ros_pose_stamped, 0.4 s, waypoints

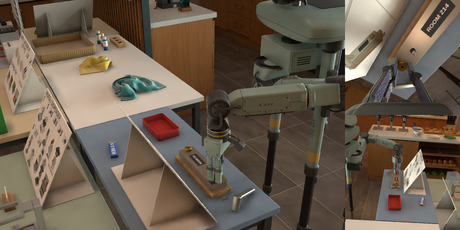R 551 253 870, 0 0 -100, -73 -69 0, 23. Base. Camera 951 1172 1621, -24 -85 -47, -95 29 -4
pose: {position: {x: 0.5505, y: 0.2528, z: 0.8704}, orientation: {x: 0.918, y: -0.396, z: 0.000, w: 0.001}}
gripper: {position: 0.0230}
base: {forward: 0.0000, left: 0.0000, turn_left: 0.000}

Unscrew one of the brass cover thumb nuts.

pose: {position: {x: 0.5505, y: 0.2529, z: 0.8729}, orientation: {x: 0.918, y: -0.396, z: 0.000, w: -0.001}}
gripper: {position: 0.0331}
